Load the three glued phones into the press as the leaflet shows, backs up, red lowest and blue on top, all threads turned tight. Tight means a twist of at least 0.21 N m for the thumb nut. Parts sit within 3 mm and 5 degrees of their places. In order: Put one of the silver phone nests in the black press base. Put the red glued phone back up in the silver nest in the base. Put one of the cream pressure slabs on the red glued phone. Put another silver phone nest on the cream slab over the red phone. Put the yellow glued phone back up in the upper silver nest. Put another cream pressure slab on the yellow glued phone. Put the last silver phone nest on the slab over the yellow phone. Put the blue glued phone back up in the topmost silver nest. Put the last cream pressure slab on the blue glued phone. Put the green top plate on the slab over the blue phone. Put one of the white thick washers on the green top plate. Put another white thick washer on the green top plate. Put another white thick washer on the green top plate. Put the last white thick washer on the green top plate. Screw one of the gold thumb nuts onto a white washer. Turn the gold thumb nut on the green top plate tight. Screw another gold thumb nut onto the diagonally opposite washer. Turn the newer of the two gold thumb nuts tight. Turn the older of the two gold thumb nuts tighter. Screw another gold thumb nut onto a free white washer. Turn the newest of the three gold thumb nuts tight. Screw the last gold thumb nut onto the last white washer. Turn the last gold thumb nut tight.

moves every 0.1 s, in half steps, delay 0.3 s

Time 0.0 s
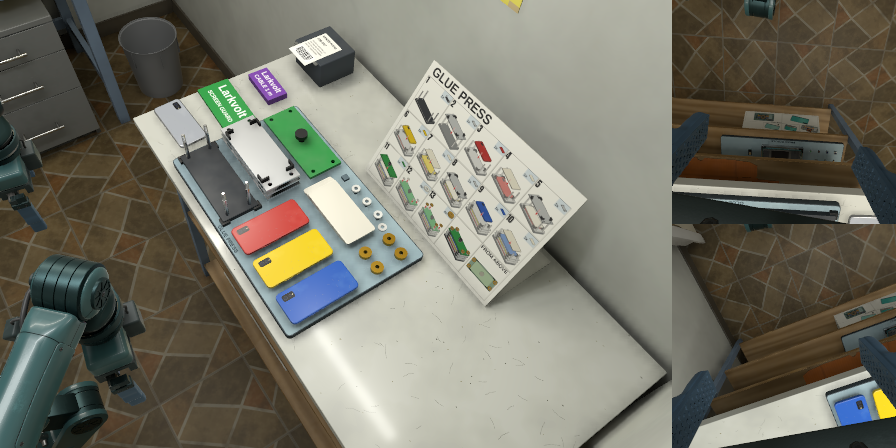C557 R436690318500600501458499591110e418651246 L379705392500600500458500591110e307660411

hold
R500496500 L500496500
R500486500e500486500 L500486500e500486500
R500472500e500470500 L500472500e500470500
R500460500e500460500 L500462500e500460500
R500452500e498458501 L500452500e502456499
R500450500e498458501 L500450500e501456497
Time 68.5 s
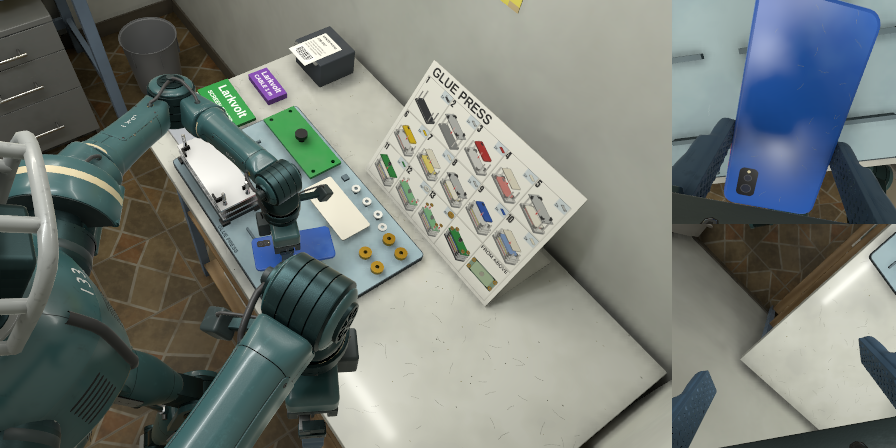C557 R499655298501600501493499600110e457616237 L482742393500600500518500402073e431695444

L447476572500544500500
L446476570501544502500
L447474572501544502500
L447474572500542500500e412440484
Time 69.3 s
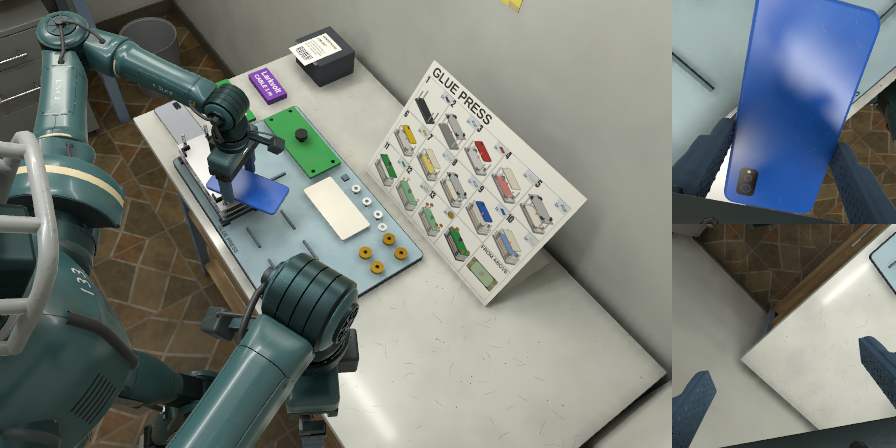C557 R499655298500600501493499600110e457616237 L459731425500600500454500411073e391667449

L449498568500542500500
L454522560501538502500
L469550543501526502500
L484566523500514500500
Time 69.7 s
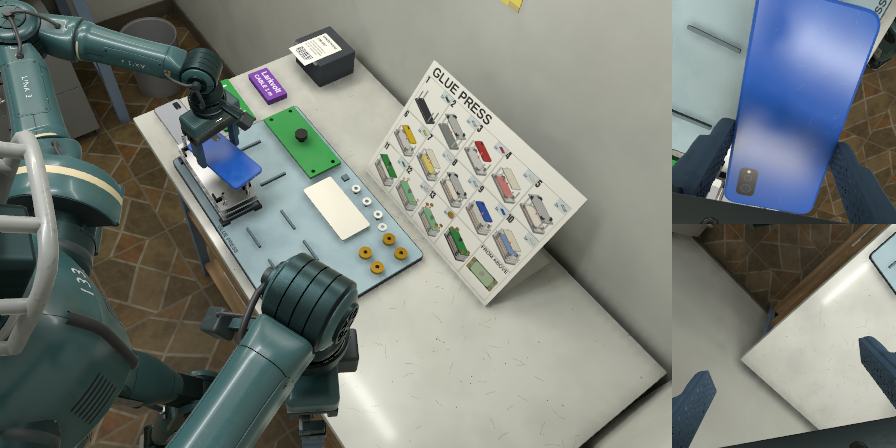C557 R499655298501600501493499600110e457616237 L447727441500600500428500431073e375657443

L494556509
L498532501
L500514500
hold
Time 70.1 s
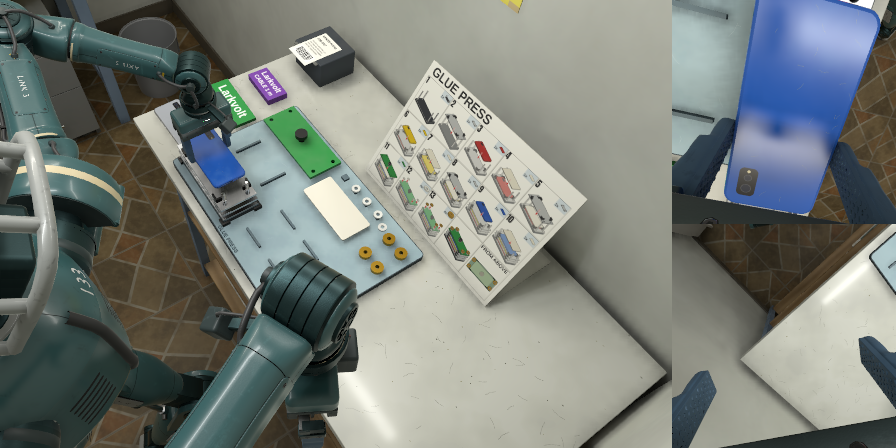C557 R499655298501600501493499600110e457616237 L441738449499600500417499444073e372656441

hold
L499498498500502500500
hold
hold
L502504499
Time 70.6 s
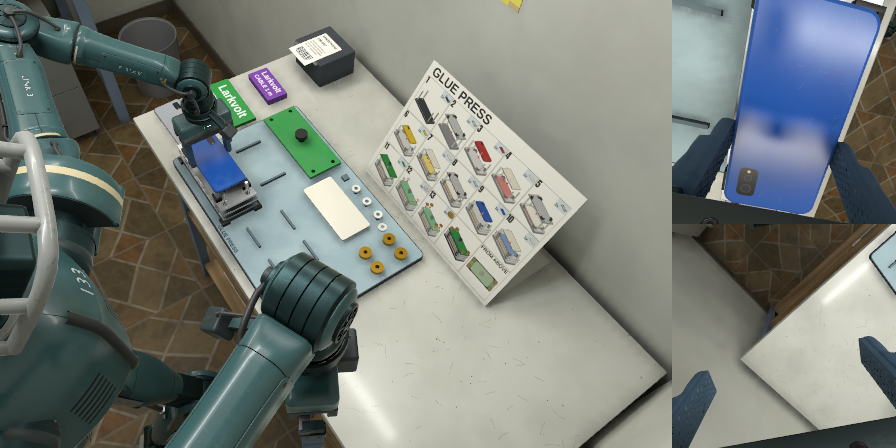C557 R499655298501600501493499600110e457616237 L441741449499600500417499444073e373656442

L502512499501500502500
L500516500
L500514500e502510503
L500512500
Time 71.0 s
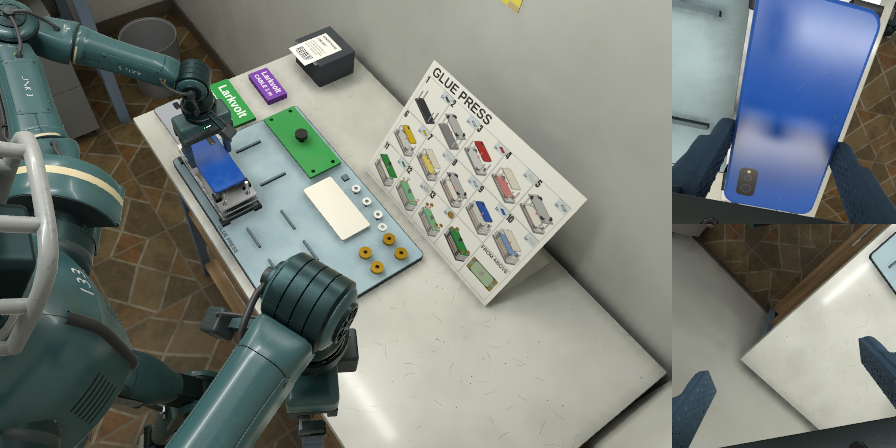C557 R499655298501600501493499600110e457616237 L441742449499600500416499445073e373656442

L500510500
L500506500
hold
hold
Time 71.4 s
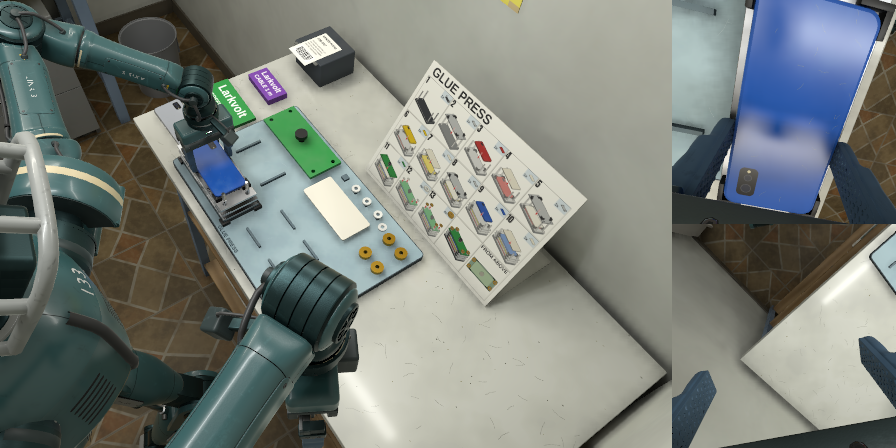C557 R499655298501600501493499600110e457616237 L441745449499600500416499445073e374658443

L500502500502500499510
L500502500502500499508
hold
hold
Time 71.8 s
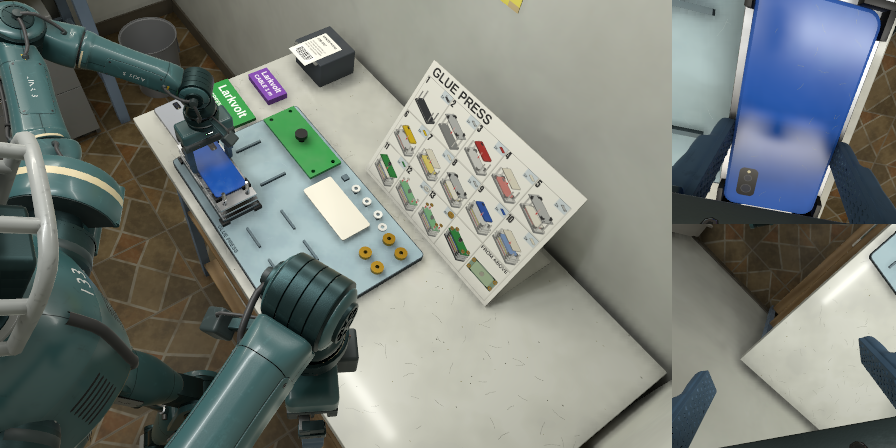C557 R499655298501600501493499600110e457616237 L441746449499600500416499445073e374658443

L500492500
L500478500
L509460496
L527442489
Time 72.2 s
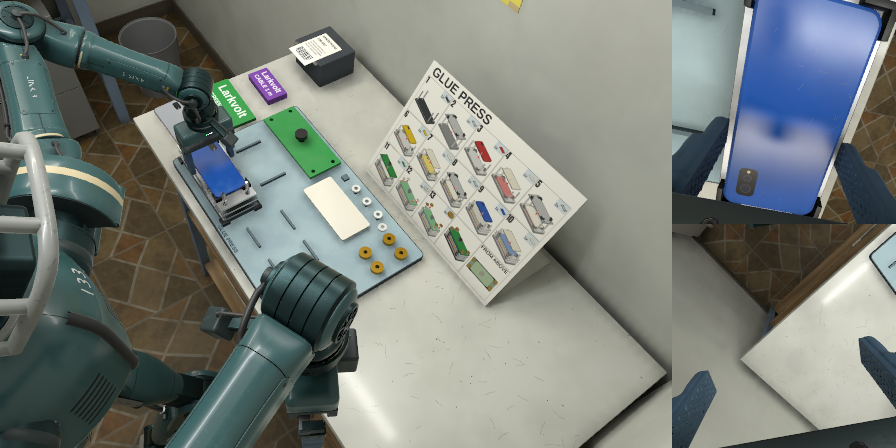C557 R499655298501600501493499600110e457616237 L441746449499600501416500445081e374658443

L553444479498500501503
L585468465
L606490457
L614498454
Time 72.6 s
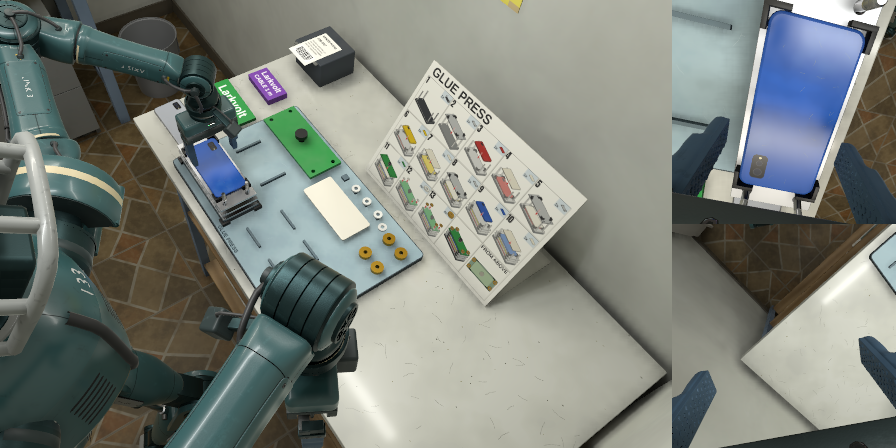C557 R499655298501600501493499600110e457616237 L445736447499600501416500445082e374657442

L613500453
L615500452
L614500454e620574496
L614500454501500497500e620558481
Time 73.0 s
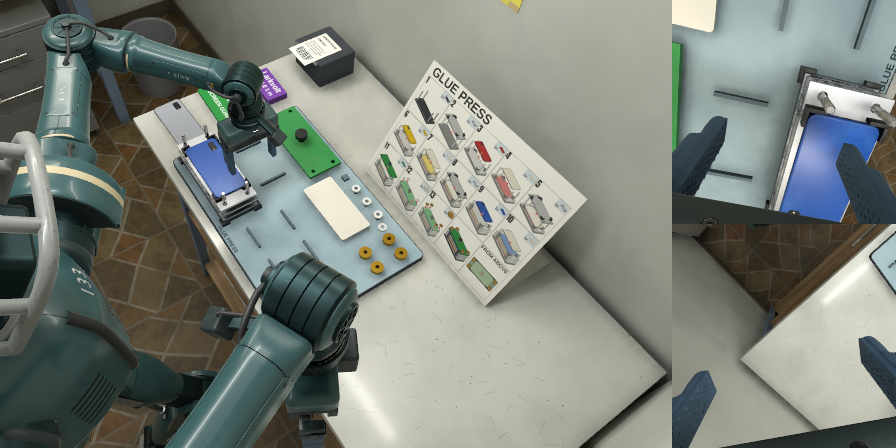C557 R499655298501600501493499600110e457616237 L468733438499600500416499445084e392668450

L616500450
L615502452
L603510457
L588524462
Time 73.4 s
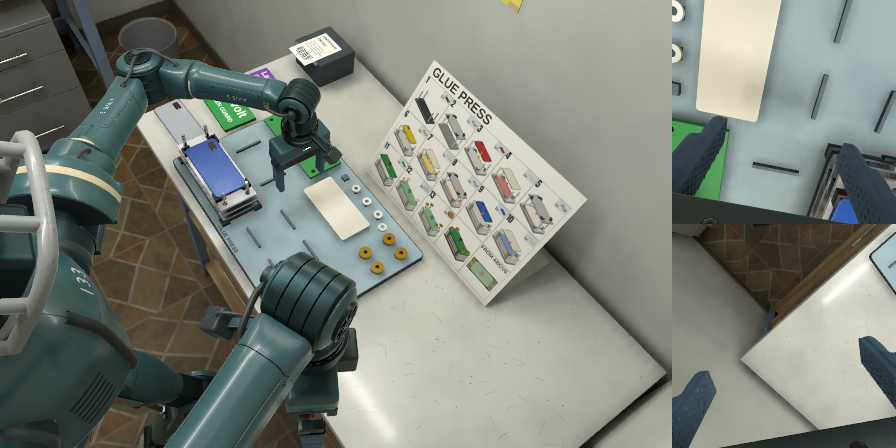C557 R499655298501600501493499600110e457616237 L494733428500600501416500445084e419685449

L561534476
L531536489
L509526499
L500512500499500498500
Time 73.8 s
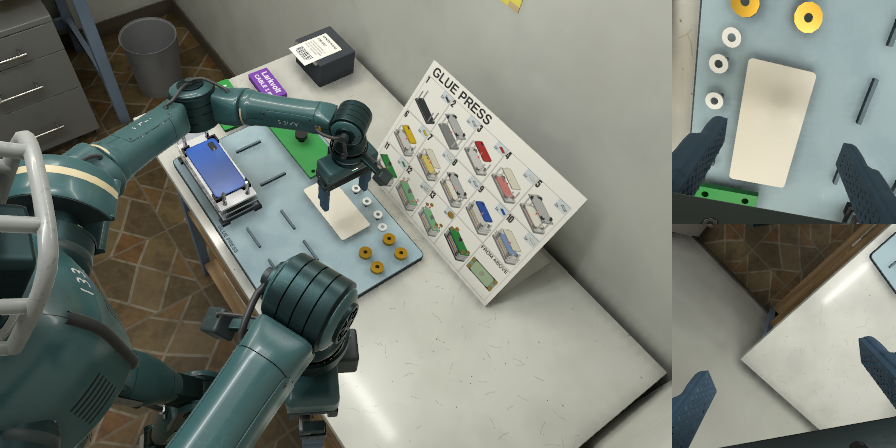C557 R499655298501600501493499600110e457616237 L516737418499600501416500445084e445693438

hold
hold
hold
hold
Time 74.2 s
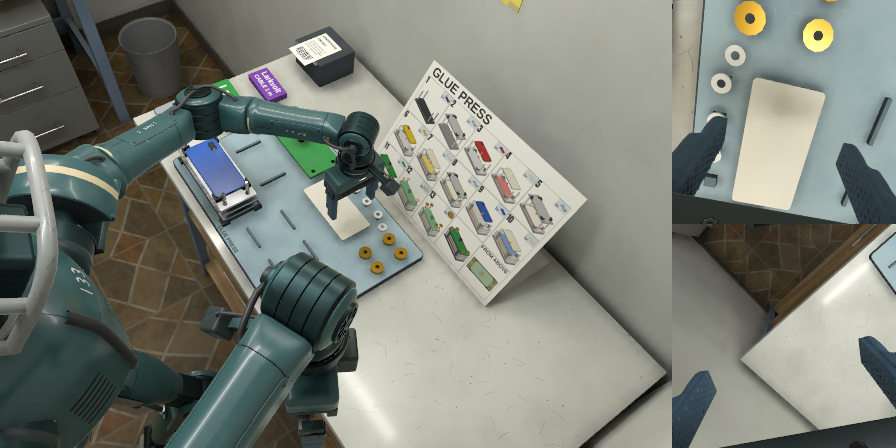C557 R499655298501600501493499600110e457616237 L517741418500600501416500445084e445694437

hold
L494504509
L487510521
L475518538
L465526552
L464534553
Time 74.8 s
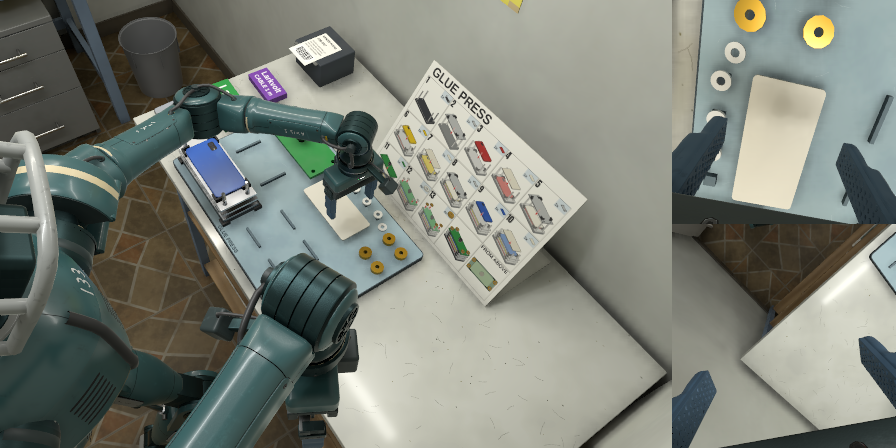C557 R499655298501600501493499600110e457616237 L516742420500600501416501445084e443694438

L470542545
L480548528
L493546512
L499536503
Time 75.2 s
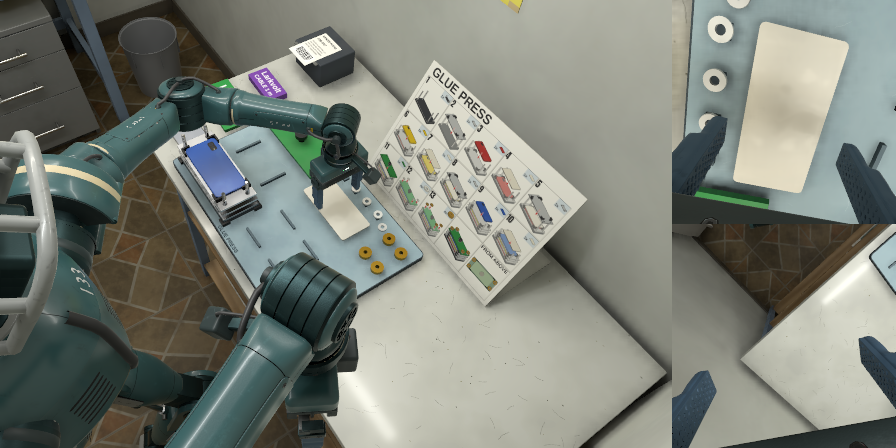C557 R499655298501600501493499600110e457616237 L509748430500600501416500445084e436694442

L502522499500500500493
L500510500
L500502500500500500493
L500500500500500500493
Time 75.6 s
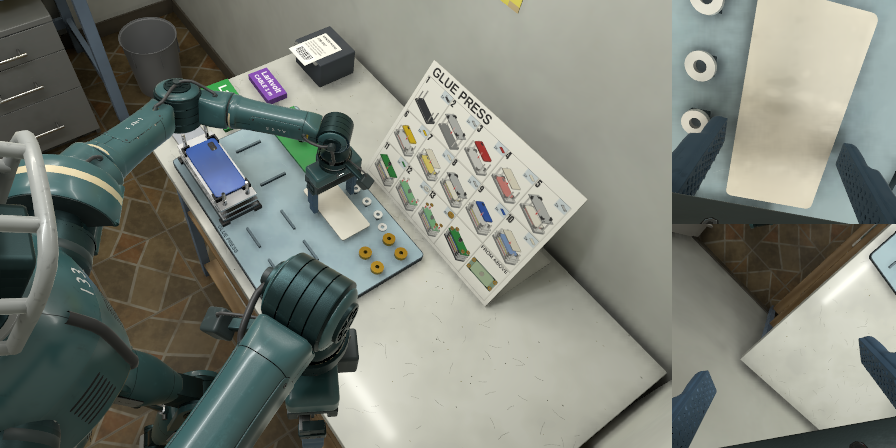C557 R499655298501600501493499600110e457616237 L508757432500600500416500445084e434696443

hold
L500500500500500500493
hold
hold
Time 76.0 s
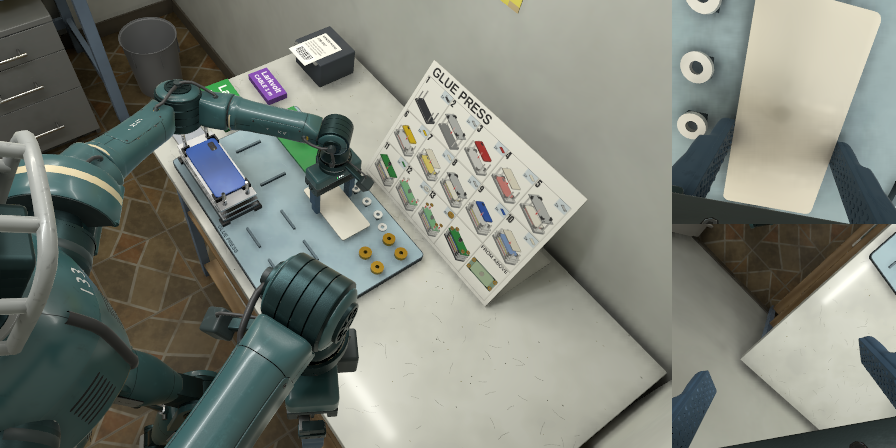C557 R499655298501600501493499600110e457616237 L508757432500600500416500445073e434696443

L500498500
L500486500
L496474501
L476466507
L452462511
L424456520
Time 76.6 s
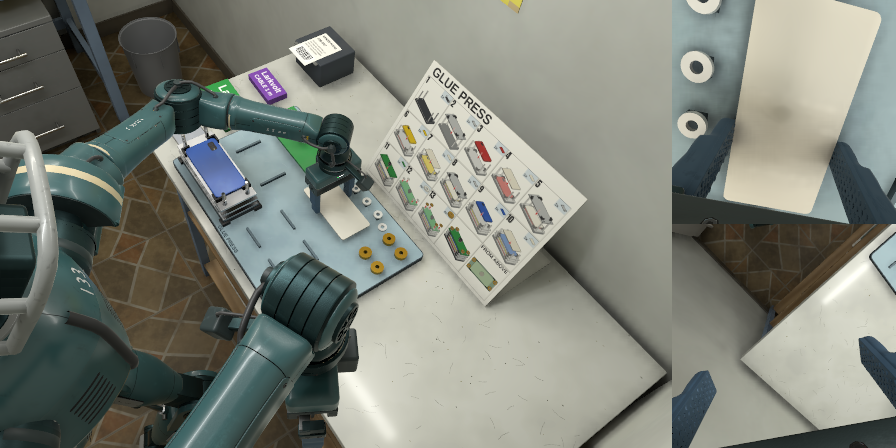C557 R499655298501600501493499600110e457616237 L508756432500600500416500445073e434696443

L406454525
L395454527
L393454527
L393454527
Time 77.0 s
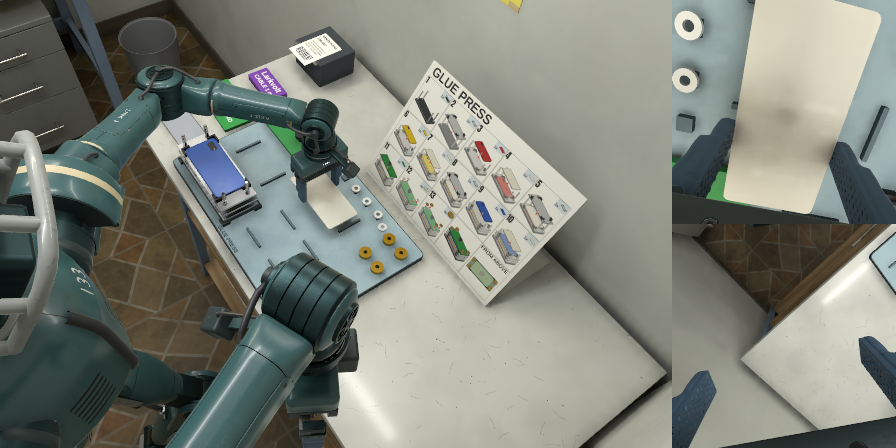C557 R499655298500600501493499600110e457616237 L495747435500600500416501445073e418687449

L394454526e398422492
L393454527e392426479
L393456527
L397472526
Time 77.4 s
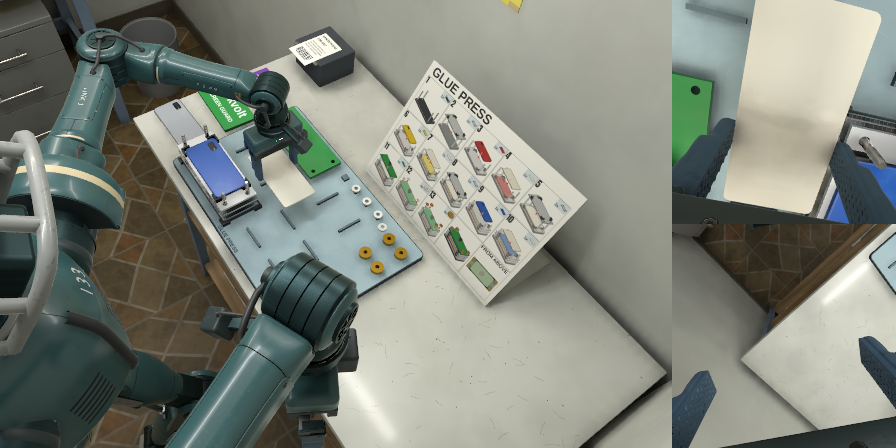C557 R499655298500600501493499600110e457616237 L475738440500600500416500445073e401674451

L406496525
L435534518
L463560510
L485558506501500502500
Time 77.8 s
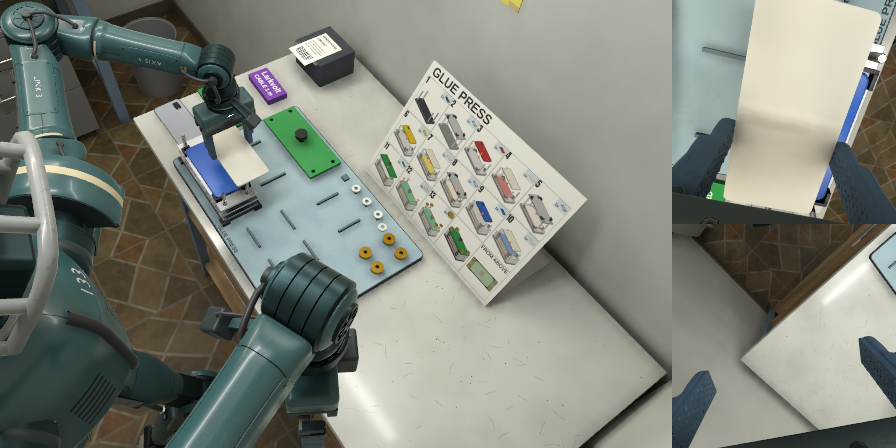C557 R499655298500600501493499600110e457616237 L451730446500600500417500445073e378658444

L496536501
L500516500
hold
hold
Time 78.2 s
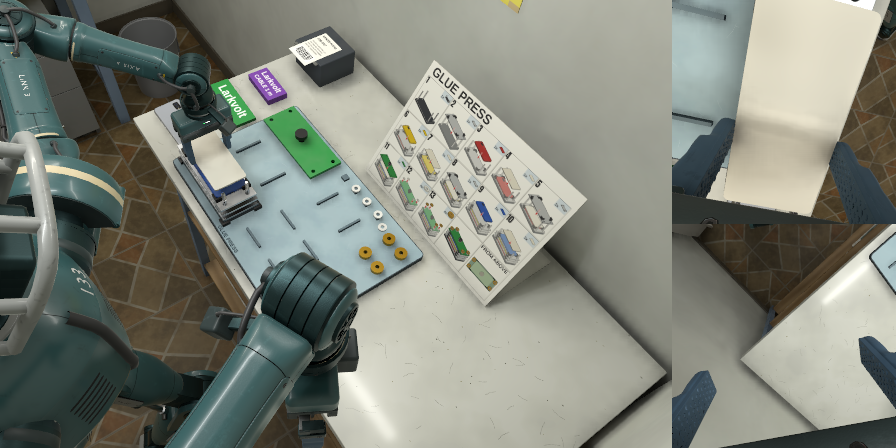C557 R499655298501600501493499600110e457616237 L441739449500600499417499445073e373655441

L500500500
hold
L500506500
L502512499
L502514499
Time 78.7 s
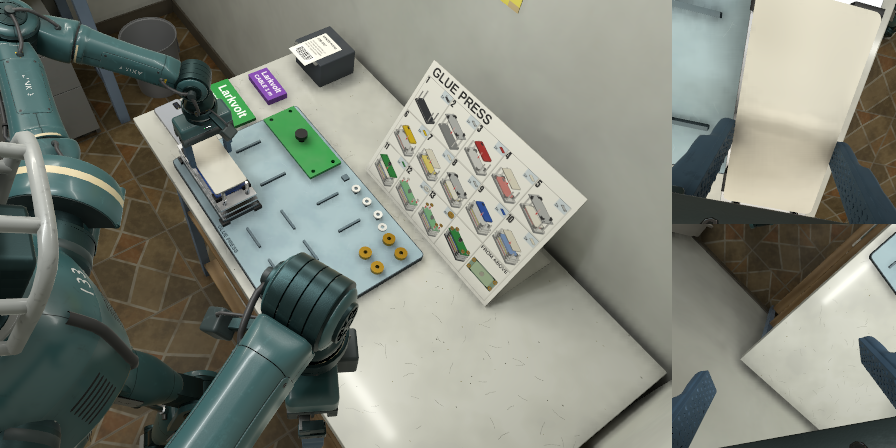C557 R499655298501600501493499600110e457616237 L441742449500600500417499445073e373655442

L499510498
L500506500
L500502500
hold
